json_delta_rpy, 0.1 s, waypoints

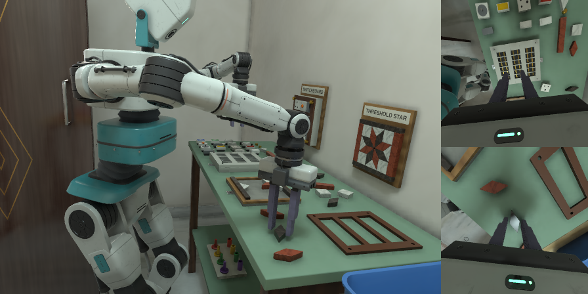R 557 -196 27, 0 0 -100, 95 -32 0, 37. L 302 330 181, 0 0 -100, 86 51 0, 33. Base. Camera 593 -890 392, -27 93 -25, 95 30 6

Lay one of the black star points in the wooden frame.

{"right": {"position": {"x": -0.5, "y": -0.6, "z": -3.2}, "rotation": {"roll": 0.0, "pitch": -0.1, "yaw": 0.6}, "grip": 0.00}, "left": {"position": {"x": -0.2, "y": 0.3, "z": -0.2}, "rotation": {"roll": -0.2, "pitch": 0.1, "yaw": -0.1}}, "base": {"forward": 0.0, "left": -0.1, "turn_left": 0.0}}
